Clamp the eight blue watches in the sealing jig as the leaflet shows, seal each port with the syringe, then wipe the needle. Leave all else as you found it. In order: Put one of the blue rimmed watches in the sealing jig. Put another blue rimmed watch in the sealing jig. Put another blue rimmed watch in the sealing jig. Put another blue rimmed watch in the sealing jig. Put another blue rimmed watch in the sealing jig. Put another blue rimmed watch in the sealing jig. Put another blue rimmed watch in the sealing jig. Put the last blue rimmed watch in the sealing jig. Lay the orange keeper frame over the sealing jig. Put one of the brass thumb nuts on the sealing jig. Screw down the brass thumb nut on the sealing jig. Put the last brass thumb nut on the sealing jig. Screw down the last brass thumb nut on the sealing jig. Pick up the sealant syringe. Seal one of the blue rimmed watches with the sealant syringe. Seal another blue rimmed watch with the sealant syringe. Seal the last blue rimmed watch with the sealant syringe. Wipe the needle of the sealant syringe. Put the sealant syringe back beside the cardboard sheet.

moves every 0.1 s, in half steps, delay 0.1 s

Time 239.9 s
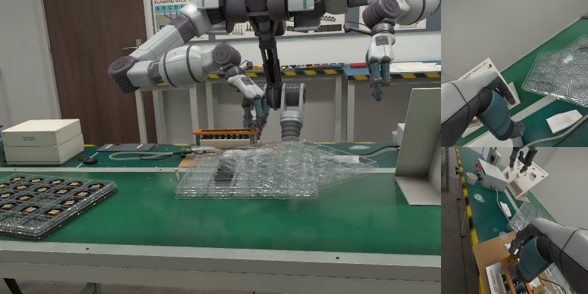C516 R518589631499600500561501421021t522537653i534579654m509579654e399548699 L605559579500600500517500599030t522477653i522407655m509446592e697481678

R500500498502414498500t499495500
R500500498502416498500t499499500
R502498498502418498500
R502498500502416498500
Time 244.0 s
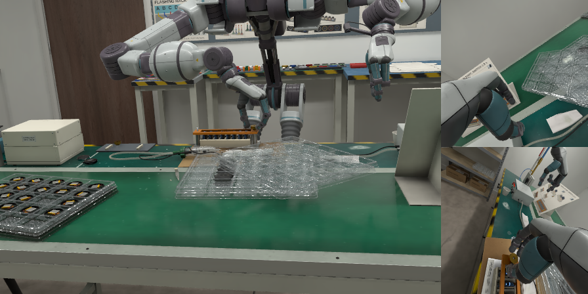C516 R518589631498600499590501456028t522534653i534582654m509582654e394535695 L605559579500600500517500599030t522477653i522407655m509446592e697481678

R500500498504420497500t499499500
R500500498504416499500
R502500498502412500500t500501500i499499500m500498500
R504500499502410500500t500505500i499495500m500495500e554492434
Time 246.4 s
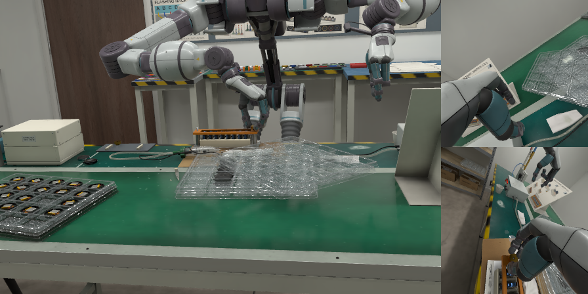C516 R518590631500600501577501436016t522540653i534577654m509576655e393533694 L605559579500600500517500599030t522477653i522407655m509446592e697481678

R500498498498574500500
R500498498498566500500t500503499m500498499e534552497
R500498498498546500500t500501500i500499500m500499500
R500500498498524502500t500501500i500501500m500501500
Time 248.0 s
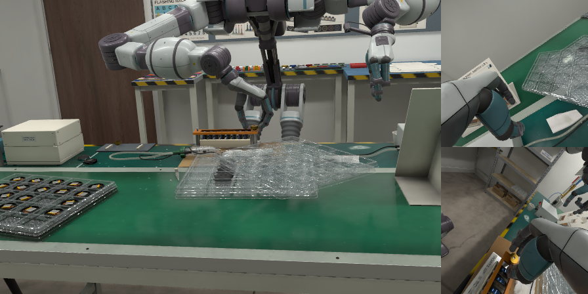C516 R518590631499600498600501502031t521532653i534584654m509584654e395525686 L605559579500600500517500599030t522477653i522407655m509446592e697481678

R502498498502412500500t500506500i500496500m500495500
R502498498502420500500t500506500i500496500e557494439
R504498499502448502500t500505500i500495500m500495500
R502498500502478502500t500504500i500496500m499500500
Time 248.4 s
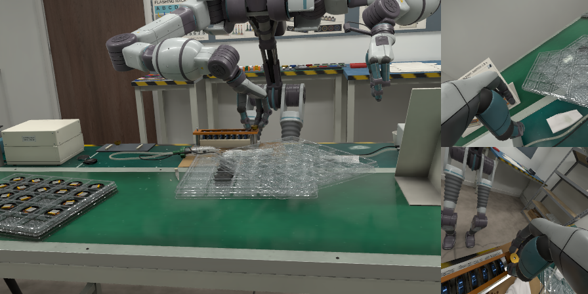C516 R518589631500600498583500556022t521538653i534580654m509580655e405525676 L605559579500600500517500599030t522477653i522407655m509446592e697481678

Rt500500499i500501500m500499500
Rt500503498i500500499m500499499
Rt500503499m500498499
Rt500502500i500499500
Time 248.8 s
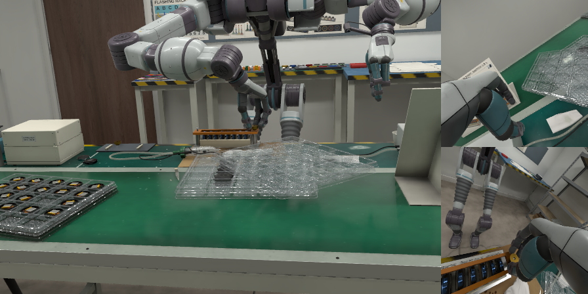C516 R518589631500600499580500560019t522539652i534578654m509579654e408525673 L605559579500600500517500599030t522477653i522407655m509446592e697481678

R500500500500508500500
R500500500500530500500
R500500502500554500500
R498500502500570500500t500502500m500498500e453498549
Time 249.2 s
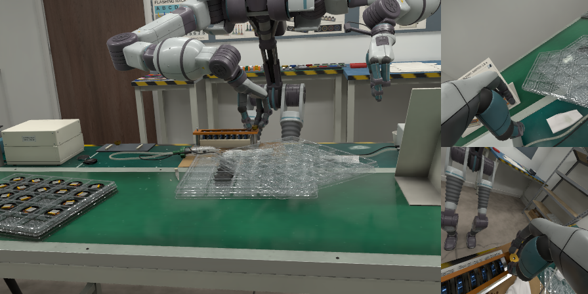C516 R518589631499600500588501548018t521539653i534578654m509579654e406525675 L605560579500600500517500599030t522477653i522407655m509446592e697481678

R498500502500576498500t500503500i500499500
R500500500500576498500t501504499i500498500m500498500
R500500502500576498500t501505499i499496499m500497499e461496547
R500500500498576498500m500496499
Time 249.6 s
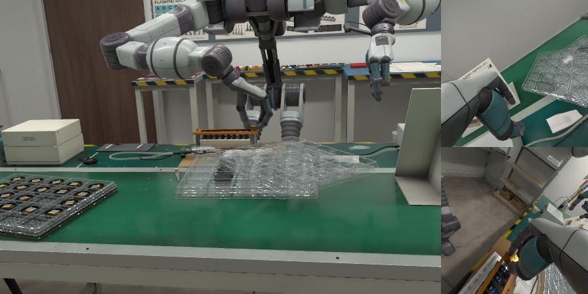C516 R518590631498600501600502497017t521540653i534578655m509578654e397524684 L605559579500600500517500599030t522477653i522407655m509446592e697481678

R500500500498574498500m500497499
R500500500498576498500
R500500500498576498500
R500500500498576498500
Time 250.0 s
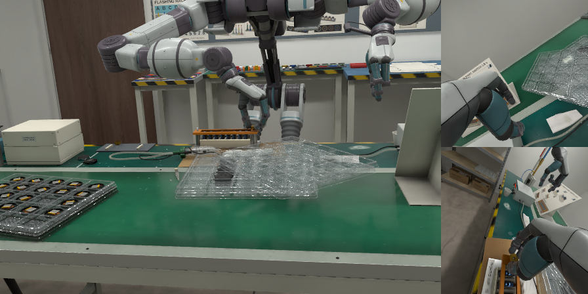C516 R518590631499600501584501446016t522540653i534578654m509577654e393527692 L605559579500600500517500599030t522477653i522407655m509446592e697481678

R500500500498576500500
R500500498498574500500e531560502
R500500498498564500500t500503499i500498499m500499499
R500500498498544500500t500501500i500499500m500499500
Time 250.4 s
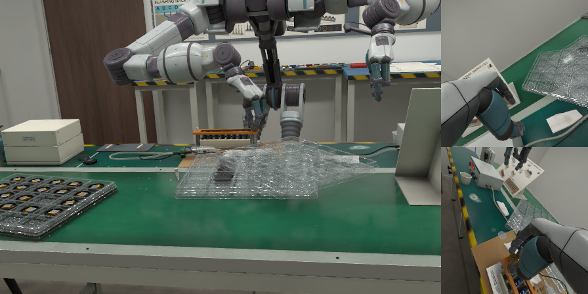C516 R518590631500600501545501411017t522540653i534578654m509576654e396540695 L605559579500600500517500599030t522477653i522407655m509446592e697481678

R500500498498520502500t499500500i500501500m500501500
R500500498498496502500
R500502500500474502500t500500499i500501500m500502500
R500502500500446502500i500502500m500502500e468450503
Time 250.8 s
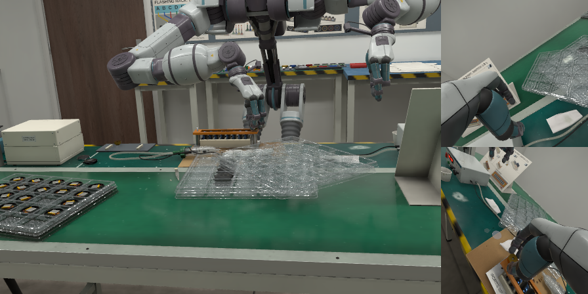C516 R518589631500600500536500407019t522538654i534579654m509577654e400545695 L605559579500600500517500599030t522477653i522407655m509446592e697481678

R500500500500422500500t500497500i500504500m500504500
R500500498500416498500t500493500i500505500m500505500
R500498498502418498500t499494500i500503500m500505500
R500498500502422498500t499497500
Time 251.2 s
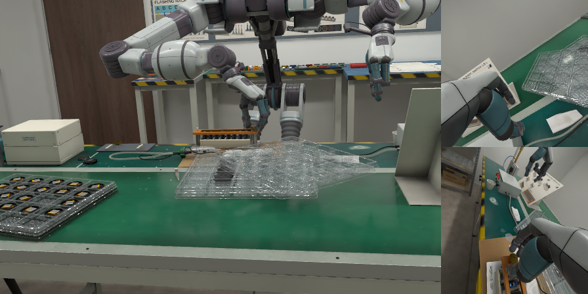C516 R518590631498600499577501437028t522534653i534583654m509582654e394533694 L605559579500600500517500599030t522477653i522407655m509446592e697481678

R500498500502422498500m500501501e502436461
R500500500502424498500e513444454
R499498496502422500500
R502498498504420499500e536500456
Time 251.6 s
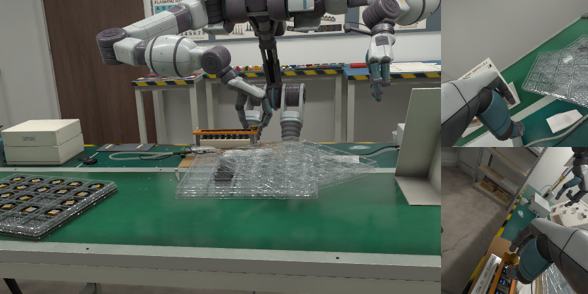C516 R517590631499600498599501486031t521532653i534584654m509584655e393520687 L605559579500600500517500599030t522477653i522407655m509446592e697481678

R502500498504418499500t500502500i500499500m500498500
R502500500502416500500t500505500i500495500m500494500
R502500500502418500500t500505500
R504500499502442500500t500505500i500495500m500494500
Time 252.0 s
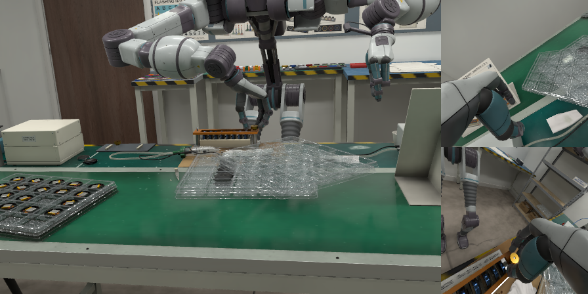C516 R518590631500600499587501550023t521536653i534580655m509579655e404522675 L605559579500600500517500599030t522477653i522407655m509446592e697481678

R502500500502472502500t500504500i500495500m500500499
Rt500501500i499500500m500499499
Rt500503499i499499500m500497499
Rt500502499i500500499m500497499
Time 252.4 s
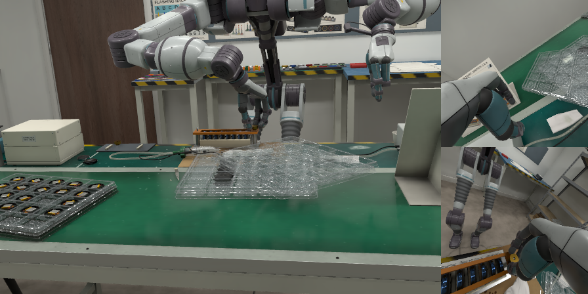C516 R518590631500600499580501560019t521538653i533578655m509579654e407522672 L605559579500600500517500599030t522477653i522407655m509446592e697481678

Rt500504499i500498499m500495499
R500500500500504500500t500504499i500498499
R500500500500526500500
R498500500500550500500e462496534
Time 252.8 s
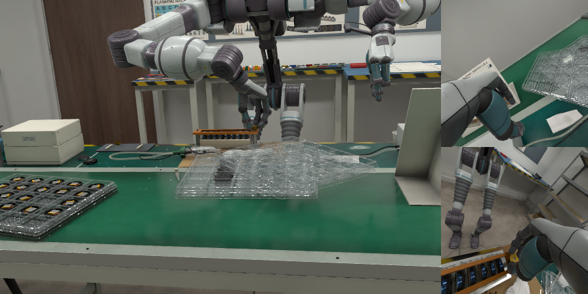C516 R518590631499600500582501558017t521539653i534577654m509577655e407522672 L606560579500600500517500599030t522477653i522407655m509446592e697481678

R498500502500568498500t500504499
R498498500500574498500t501504499
R500498500500576498500e455490548
R500500500500578498500
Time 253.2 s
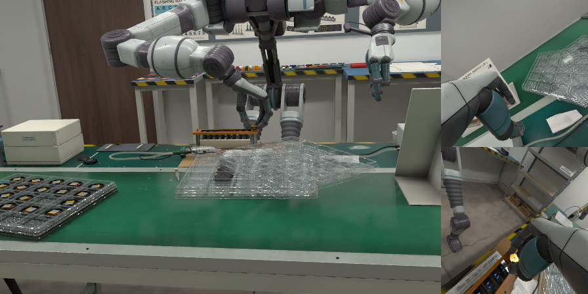C516 R518590631499600500599501514017t521540653i534577654m509577655e399522680 L605559579500600500517500599030t522477653i522407655m509446592e697481678

R500498502498576498500e467516548
R500500502498574498500e480548551
R500500500498576498500
R500500500498578498500
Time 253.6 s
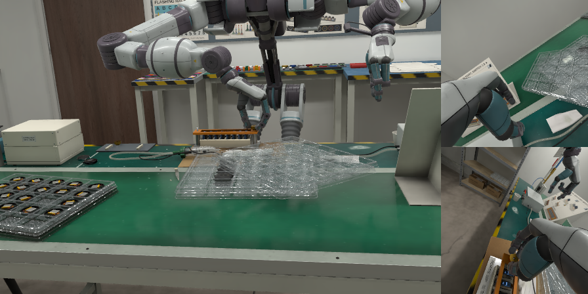C516 R518590631499600501592501461016t521540653i534577654m509576655e393525689 L605559579500600500517500599030t522477653i522407655m509446592e697481678

R500500500498578500500
R500498498498576500500
R502498498498574500500
R500498498498568500500t500503499
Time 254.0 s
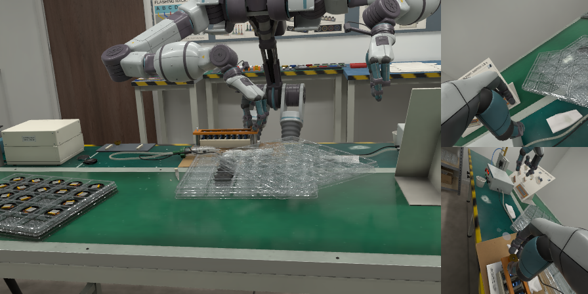C516 R518590631500600501558501419016t522539653i534577654m509576655e395537695 L605559579500600500517500599030t522477653i522407655m509446592e697481678

R500500498498548500500t500502500i500499500m500499500e529540492
R500500498496526503500t500501500i500501500m500501500
R500500500498502502500t500500499m500502500
R500500500498480502500t500500499i500501500m500503500
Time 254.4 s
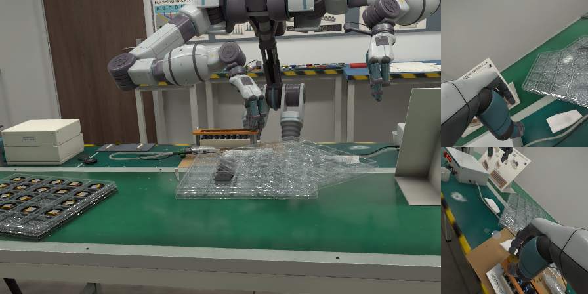C516 R518590631500600500532500405018t522538653i534578654m509576654e400545695 L605559579500600500517500599030t522477653i522407655m509446592e697481678

R500500500500450500500i500501500
R500500500500426500500t500498500i500503500m500503500e462432502
R498498498500418500500t500495500i500504500m500504500
R498498498500420498500i500502500m500504500
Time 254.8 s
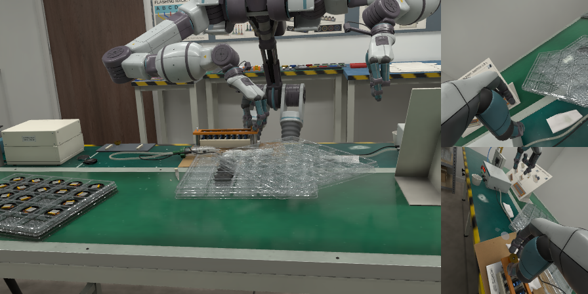C516 R518590631498600500566501425022t522537652i534580654m509579654e395538695 L605559579500600500517500599030t522477653i522407655m509446592e697481678

R500500498502422498500i500501500m500504500
R500498498502422498500i500501500
R502498498504424497500t500500501e511442453
R502500498504424497500i500501500
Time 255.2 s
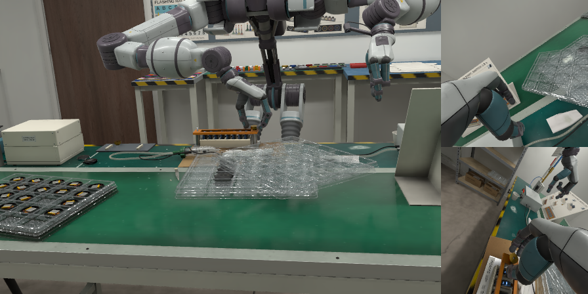C516 R518590631499600499596501471030t522533652i534582654m509584654e393525690 L605559579500600500517500599030t522477653i522407655m509446592e697481678

R500498498502422500500
R500500500502418500500t500501500m500499500e544516456
R502500498502416500500t500504500i500497500m500496500
R502500500502414500500t500505500i500496500m500495500
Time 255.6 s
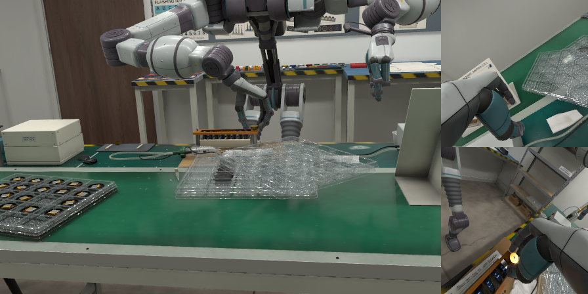C516 R517590631500600499596501527029t522533653i534583654m509583654e398521681 L605559579500600500517500599030t522477653i522407655m509446592e697481678

R502498498502436502500t500505500m500495500
R502498500502468502500t500505500i500496500m500499500
R500500500500490502500i500496501m500501500
Rt499500500
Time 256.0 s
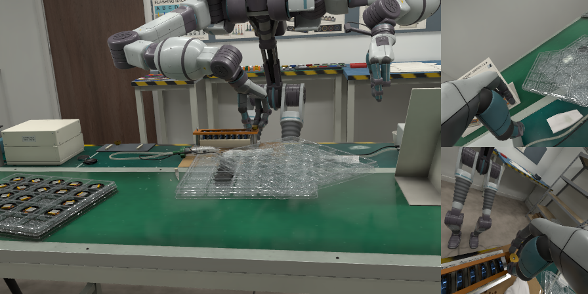C516 R518590631500600499580500560019t522539653i534578654m509579655e407523673 L606560579500600500517500599030t522477653i522407655m509446592e697481678

Rt500503499i499500500m500497499
Rt501505498i499499498m500495498
Rm500496499
Rt500505499i500498499m500496499
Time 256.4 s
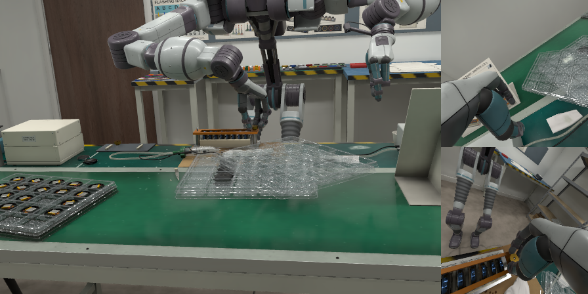C516 R518590631500600499580501560018t522540653i533578654m509579654e407523672 L605559579500600500517500599030t522477653i522407655m509446592e697481678

R500500500500510500500t500504500
R500500500500534500500e476494521
R500500500500556500500
R500498502500570500500t500504499
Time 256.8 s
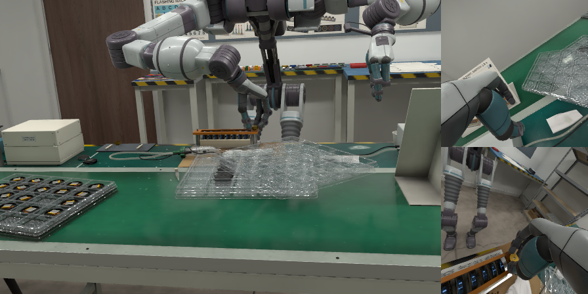C516 R518590631499600499588501547017t521540653i534577654m509579654e405523674 L605559579500600500517500599030t522477653i522407655m509446592e697481678

R500500502500576498500t500505498e451496551
R500500502500578498500m500496499
R500498502499578496500
R500498502499576496500t501505499e472534553
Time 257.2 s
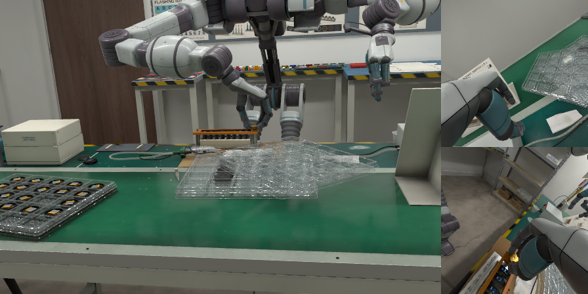C516 R518590631498600501600502495016t521540653i534577654m509578654e397521683 L605559579500600500517500599030t522477653i522407655m509446592e697481678

R500500502498576498500e482554553
R500500502498578500500
R500500500498578500500
R502500500498578498500
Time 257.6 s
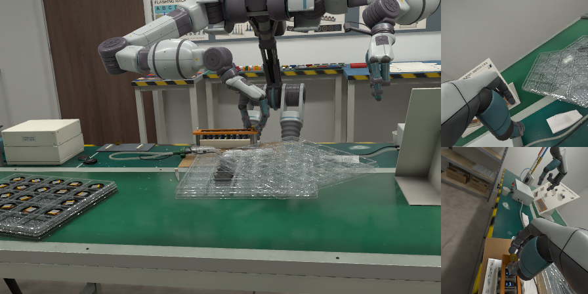C516 R518590631499600501583502444016t521541653i534578654m509577654e393529692 L605559579500600500517500599030t522477653i522407655m509446592e697481678

R502498500498576498500
R502498498498572500500
R502500498498562502500t501503499m500499500e535550493
R502500498498540502500t500501500i500499500m500501500
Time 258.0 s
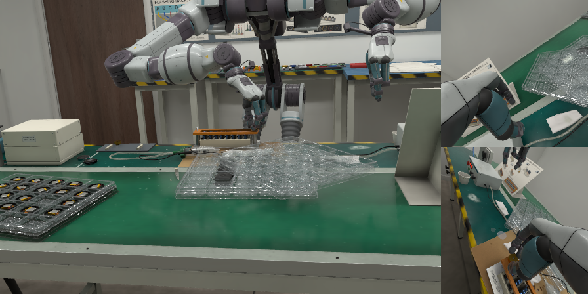C516 R518590631501600502543501410016t521540653i534578654m509576654e397542696 L605559579500600500517500599030t522477653i522407655m509446592e697481678

Rt500500499i500501500
R500500498498494502500t500500499
R500500500498470500500t501500500i500502500m500502500
R500500500498440500500i500502500m500502500
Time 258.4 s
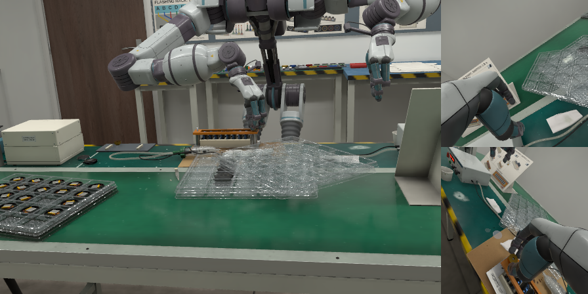C516 R518590631500600501537501407020t520538653i534578654m509577654e400546695 L605559579500600500517500599030t522477653i522407655m509446592e697481678

R500500500500420500500t500497500i500505500m500505500e460428496
R498498498500418500500t500494500i500505500m500505500
R497498496502420498500t500494500i500503500
R500500498502422498500t500497500
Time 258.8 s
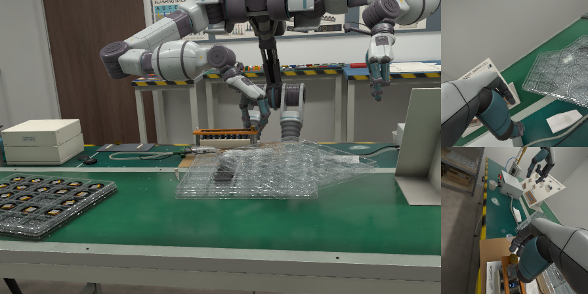C516 R518590631498600499579501439029t521534653i534583654m509583654e394533694 L605559579500600500517500599030t522477653i522407655m509446592e697481678

R500498498502424498500e504440460
R500500500502424498500
R499498496502422500500
R502500498504420499500e537490450
